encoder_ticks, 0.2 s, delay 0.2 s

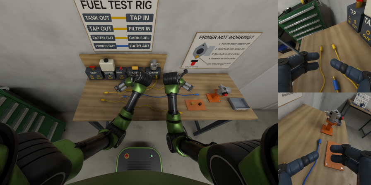R joints -7 12 116 -35 -91 130, 543 -343 985, -2 -85 -52, -89 -21 39, 22, tips 0 -20 129, 12 19 130, -12 19 130. L joints -31 20 104 -49 -102 148, 534 160 982, -5 84 -53, 90 -19 -39, 22, tips 0 20 129, 12 -19 130, -12 -19 130. Torso joints 565. Base. Head 0 56. Camera 104 11 1558, 56 0 -83, 0 -100 1
1974,2180,3373,1651,1017,3522,22,0,-20,129,12,19,130,-12,19,130,1692,2277,3234,1494,882,3735,22,0,20,129,12,-19,130,-12,-19,130,565,0,0,2048,2050,2686

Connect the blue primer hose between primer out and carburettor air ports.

1966,2183,3374,1645,1009,3524,23,0,-20,129,12,19,130,-12,19,130,1698,2273,3241,1499,884,3731,22,0,20,129,12,-19,130,-12,-19,130,565,1,-71,2054,2049,2686
